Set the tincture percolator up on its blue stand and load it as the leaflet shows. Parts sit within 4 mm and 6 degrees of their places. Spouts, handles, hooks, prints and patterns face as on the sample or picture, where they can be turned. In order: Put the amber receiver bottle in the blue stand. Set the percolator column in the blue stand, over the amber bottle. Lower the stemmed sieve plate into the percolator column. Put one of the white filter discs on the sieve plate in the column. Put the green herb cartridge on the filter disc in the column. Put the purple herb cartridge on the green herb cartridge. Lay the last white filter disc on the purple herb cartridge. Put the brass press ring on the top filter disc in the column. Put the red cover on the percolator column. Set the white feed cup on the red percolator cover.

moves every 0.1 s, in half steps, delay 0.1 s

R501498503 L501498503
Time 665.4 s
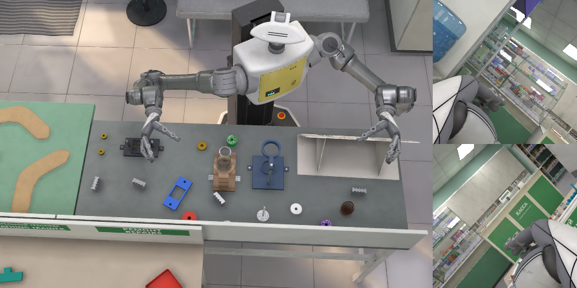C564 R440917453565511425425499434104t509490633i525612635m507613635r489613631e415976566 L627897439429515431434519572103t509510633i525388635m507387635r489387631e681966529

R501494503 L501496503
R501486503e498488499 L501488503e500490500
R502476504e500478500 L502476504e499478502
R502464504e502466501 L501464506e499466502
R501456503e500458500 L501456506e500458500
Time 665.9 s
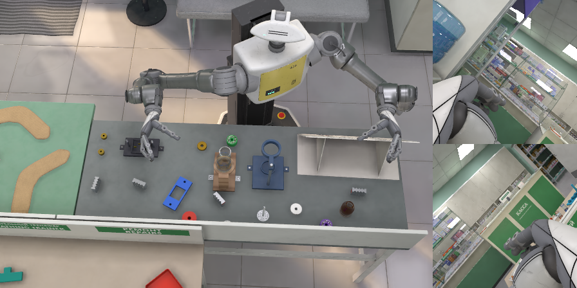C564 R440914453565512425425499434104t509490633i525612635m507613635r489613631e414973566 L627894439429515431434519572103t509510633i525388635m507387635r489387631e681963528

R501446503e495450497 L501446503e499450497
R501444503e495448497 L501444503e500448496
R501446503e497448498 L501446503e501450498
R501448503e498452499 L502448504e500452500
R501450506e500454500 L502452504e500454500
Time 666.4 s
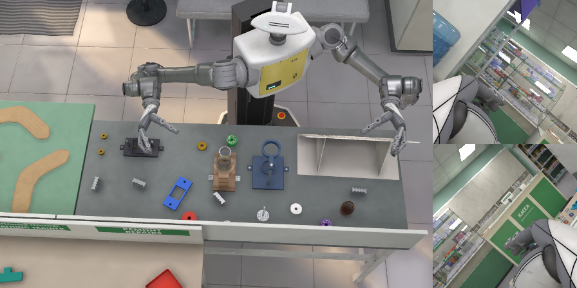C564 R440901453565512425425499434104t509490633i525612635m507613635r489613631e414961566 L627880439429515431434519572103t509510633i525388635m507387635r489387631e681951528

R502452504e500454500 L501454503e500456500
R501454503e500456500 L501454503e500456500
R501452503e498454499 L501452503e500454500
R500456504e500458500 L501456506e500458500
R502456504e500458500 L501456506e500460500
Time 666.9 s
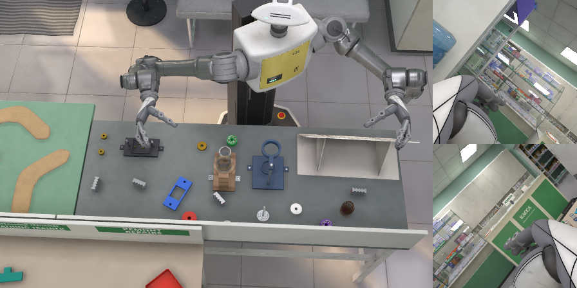C564 R440889453565512425425499434104t509490633i525612635m507613635r489613631e414949566 L627868439429515431434519572103t509510633i525388635m507387635r489387631e681938528

R502456504e500458500 L502456504e500458500
R502456504e501458498 L501456503e500458500
R501456503e500458500 L501456503e500458500
R501454503e498456499 L501454503e500458500
R501456503e500458500 L502456504e500458500
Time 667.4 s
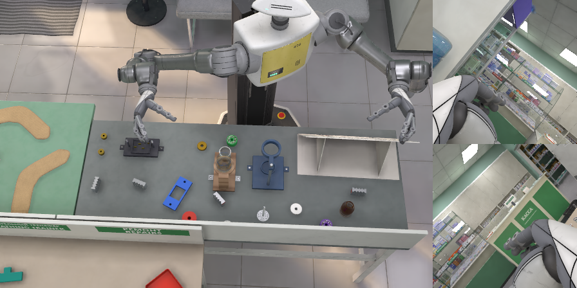C564 R440878453565512425425499434104t509490633i525612635m507613635r489613631e414938566 L627857439429515431434519572103t509510633i525388635m507387635r489387631e681927528

R501456503e500458500 L501456506e499460502
R502456504e502458501 L501458506e499460502
R501462506e503464502 L501464503e500464504
R501474506e504474500 L501474503e500474504
R501484503e501486498 L502486504
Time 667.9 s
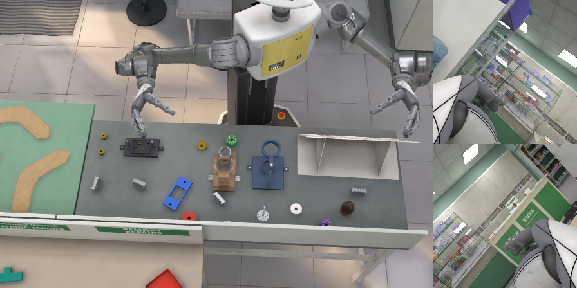C564 R440868453565511425425499434104t509490633i525612635m507613635r489613631e414927566 L626847439429515431434519572103t509510633i525388635m507387635r489387631e681916528

Re498494499
hold
hold
hold
B499500498
B490500488
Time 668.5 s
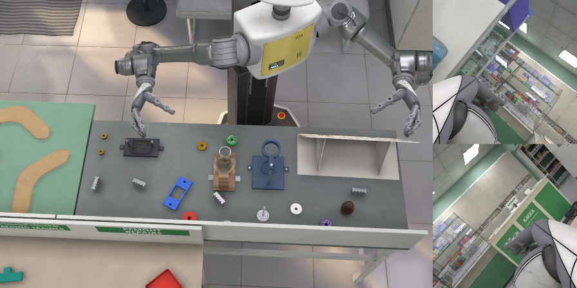C564 R440867453565511425425499434104t509490633i525612635m507613635r489613631e415925566 L627847439429515431434519572103t509510633i525388635m507387635r489387631e681915529

B476502471
B461503453
B452504442
B449504440
B455504447
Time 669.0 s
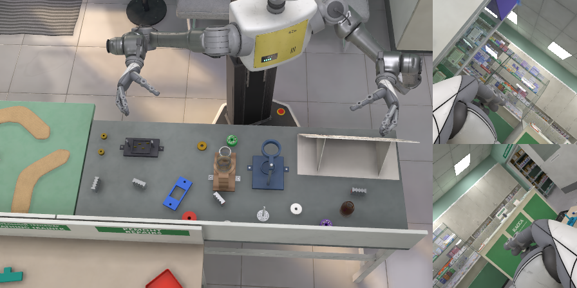C564 R421867479556512418417499444104t509490633i525612635m507613635r489613631e410925595 L605846443421515440443519580103t509510633i525388635m507387635r489387631e670915526

B468503461
B484501480
hold
hold
hold
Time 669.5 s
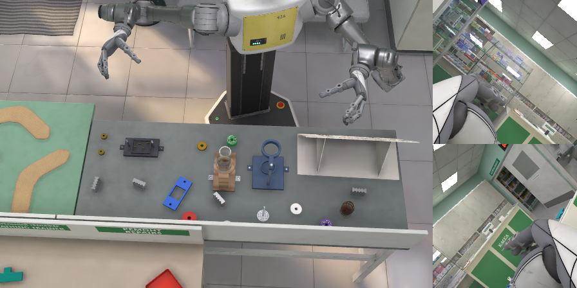C564 R406866509546511412411499454104t509490633i525612635m507613635r489613631e407925623 L584846452415515449452519586103t509510633i525388635m507387635r489387631e658915525

hold
hold
hold
hold
hold
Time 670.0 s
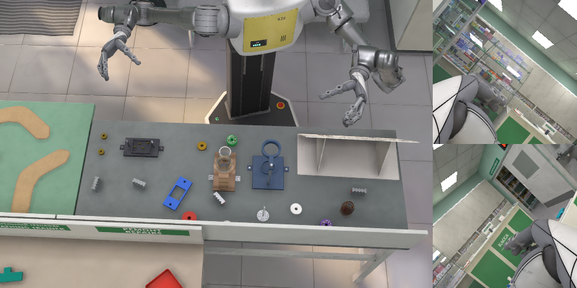C564 R405866508546511412411499454104t509490633i525612635m507613635r489613631e408925623 L584846451415515449452519586103t509510633i525388635m507387635r489387631e658915525

hold
hold
hold
L496498510502502497500
L487502518504504490500e515476502
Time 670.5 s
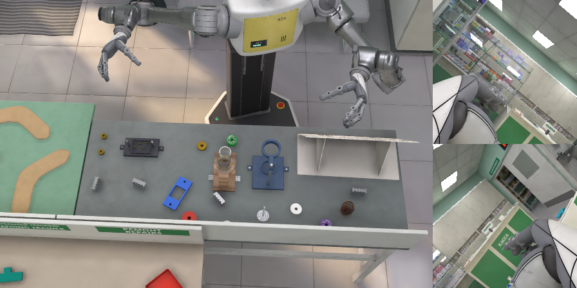C564 R405867508546511412411499453104t509490633i525612635m507613635r489613631e407925623 L584846451415515449452519586103t509510633i525388635m507387635r489387631e658915525

L477510530508508484500e528458508
L470518545512510477500e539438513
L471526558519512469500e548418518
L479540567523510463500e557400530
L494554574531508458500e557390540
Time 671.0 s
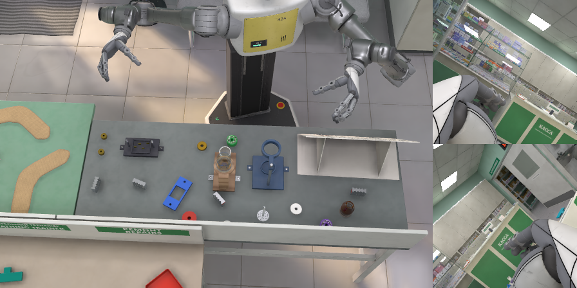C564 R406867508546512412411499454104t509490633i525612635m507613635r489613631e407925623 L578851459416533457461518590103t509510633i525388635m507387635r489387631e665902527

L515564582537504455500e558378555
L540570588543498454500e557376571
L565570597548490457500e553372589
L586570605550484461500e546384604
L598556612553478464500e538394610
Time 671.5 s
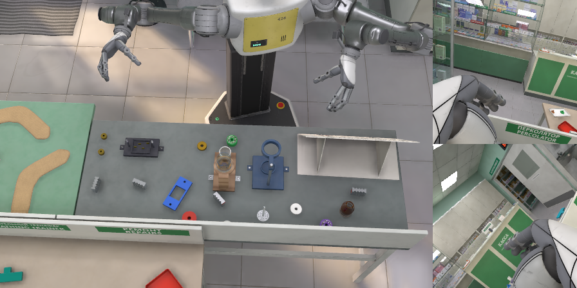C564 R405867508546511412411499453104t509490633i525612635m507613635r489613631e408925623 L583870481435572476464499593103t509510633i525388635m506387635r489387631e680872543

L602546620553474472500e528406618
L600536623553470479500e522426620
L588526623549470486500e515444615
L574516616545472492500e510462605
L558510604540476496500e506474593
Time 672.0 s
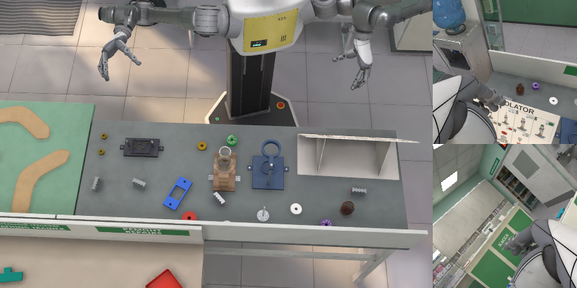C564 R406867508546511412411499453104t509490633i525612635m507613635r489613631e407925623 L608882512455589500441470575103t509510633i525388635m506387635r489387631e687851575

L541506589533480499500e502482577
L528502569525486501500e501490559
L517500548516490501500
L510500525509496501500
L504500509
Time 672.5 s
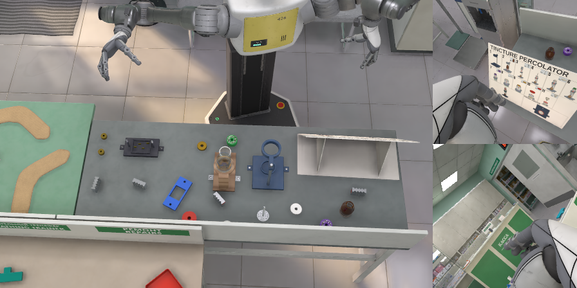C564 R406866508546511412411499453104t509490633i525612635m507613635r489613631e407925623 L618884533453587514430454554103t509510633i525388635m506387635r489387631e688847594

hold
hold
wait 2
L501498503
hold
L501498503
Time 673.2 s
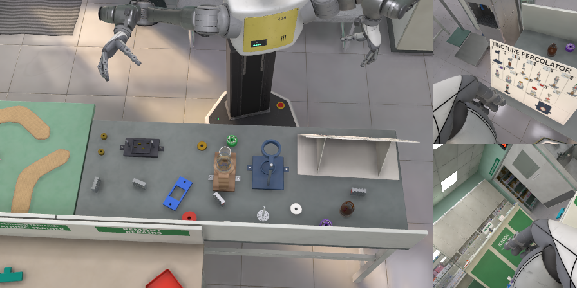C564 R406866508546512412411499453104t509490633i525612635m507613635r489613631e407925623 L618884534453587516430452553103t509510633i525388635m506387635r489387631e688847595

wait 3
R500502500 L501498503
R500506493500498500500
R498510487498496499500
R498514480497494501500e497524470
R499520471497492501500e495530462
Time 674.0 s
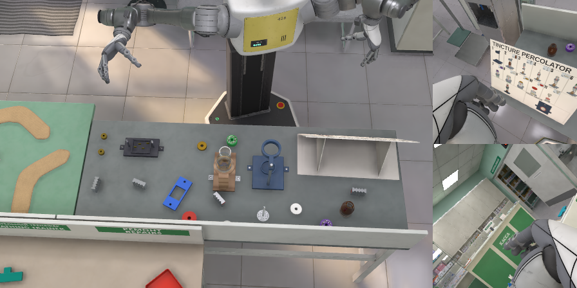C564 R405868506548511413412499452104t509490633i525612635m507613635r489613631e407926622 L618884534453587516430453553103t509510633i525388635m506387635r489387631e688847595

R501524461499490502500e493536454
R503530453497488501500e497536448
R509534444496486502500e498540442
R514536436495484504500e498544431
R523538425496482507500e498544419 L501500503
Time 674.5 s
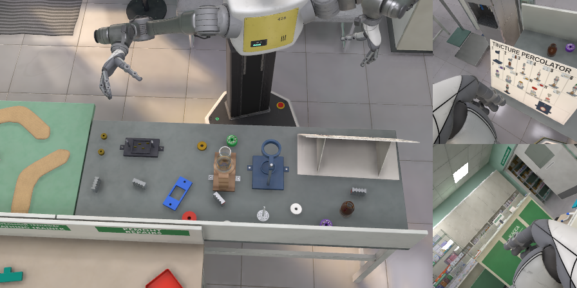C564 R407876494557509418418496443104t509490633i525612635m507613635r489613631e406935609 L618884534453587516430453553103t509510633i525388635m506387635r489387631e688847595

R532538414496480507500e501544411
R545538405495478508500e505542402
R559536398493476512500e508538392
R573532390492474514500e512534385
R588530385492472514500e518528377
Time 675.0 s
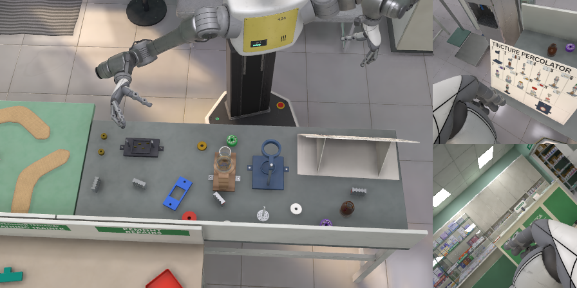C564 R419886469572510431432486428104t509490633i525612635m507613635r489613631e407947585 L618884534453587516430453553103t509510633i525388635m506387635r489387631e688847595

R607528380493472512500e523522371
R628530377496470510500e529516365
R653532374501466503500e540510360
R681538379509462496500e552504358
R708542389517458492500e563498360
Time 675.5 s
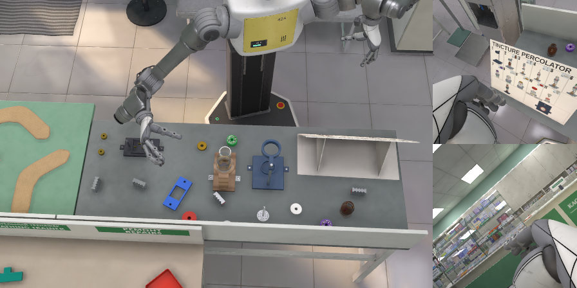C564 R453895438588513454457480412104t509490633i525612635m507613635r489613631e415952551 L618884534453587516430453553103t509510633i525388635m506387635r489387631e688847595

R729544404523458489500e570490364
R745542424529458492500e577482369
R755540449533458497500e582470372
R759538473530460505500e586458377
R756538494528462512500e587448382
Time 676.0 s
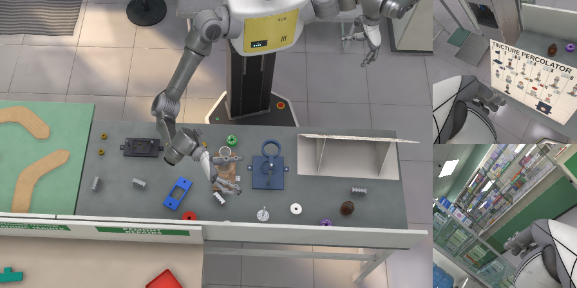C564 R515906420599513494494504400104t509490633i525612635m507613635r489613631e434949516 L618884534453587516430453553103t509510633i525388635m506387635r489387631e688847595

R744540512525466520500e589438390
R729546529522468525500e591428399
R708550540518472532500e591418410
R682556544513478536500e590414419
R653558545508484540500e587410432
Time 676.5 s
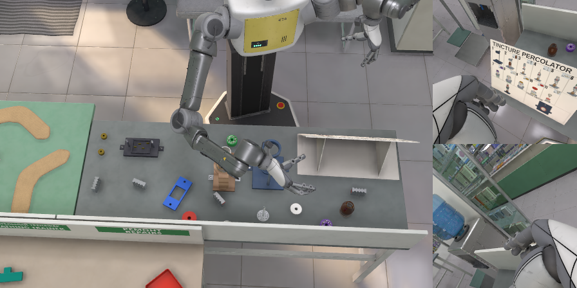C564 R574919427591532527520524405104t509490633i525612635m507613635r489613631e458933490 L618884534453587516430453553103t509510633i525388635m506387635r489387631e688847596

R626562540502488542500e584406441
R599560531497492543500e580404451
R573560519493496545500e579406460
R551554506490500543500e573406470
R530544493486504541500e568408478
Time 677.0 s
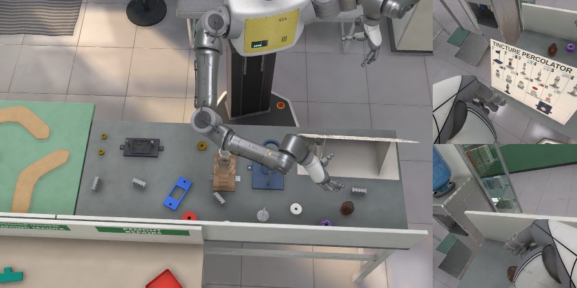C564 R601936435571562534518530406104t509490633i525612635m507613635r489613631e479910476 L618884534453587516430452553103t509510633i525388635m506387635r489387631e688847596

R513534482482506536500e563416485
R501522472481508535500e556424493
R492512464480508532500e552426497
R485502460480510528500e548432499 Le500502496
R481494458481510523500e543440503 Le499498494
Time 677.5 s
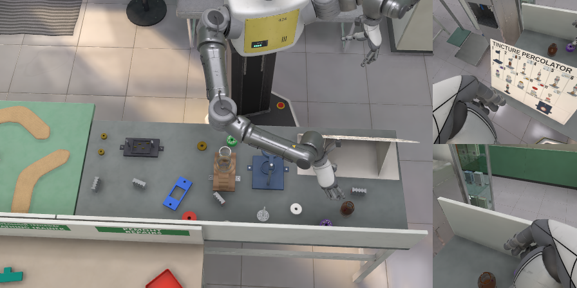C564 R603945427549585518504518402104t509490633i525612635m507613635r489613631e493888472 L618884534453587516430452553103t509510633i525388635m506387635r489387631e688847595

R481488462480508521500e536448506
R479488466482508517500e532460506
R481482470484506514500e527466505
R484484476489506510500e523476505
R487488483491504506500e520486503
